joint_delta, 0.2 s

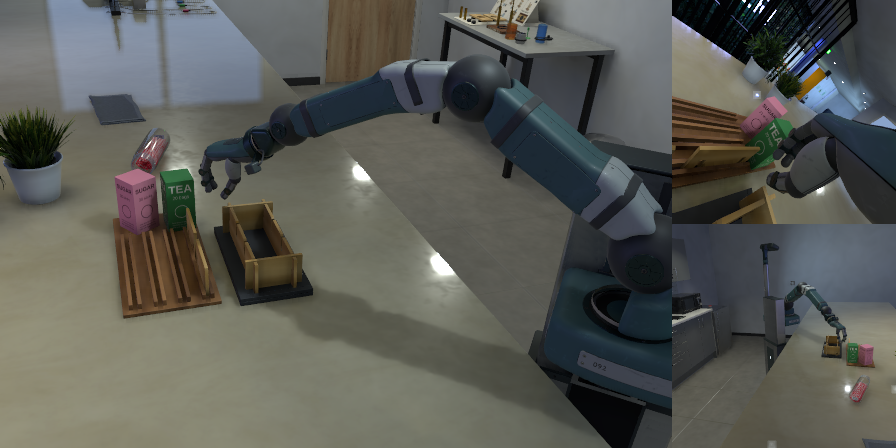R joints 97 52 66 10 -3, -19 -780 1121, -6 -26 -96, -7 -96 26, 17, tips 15 30 124, 24 63 125, 6 63 125. Torso joints 763. Base. Camera 989 -90 1712, -81 -34 -48, -42 91 5

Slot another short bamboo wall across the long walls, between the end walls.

R490504489498415501t500501500i500500500m500500500 B500500500
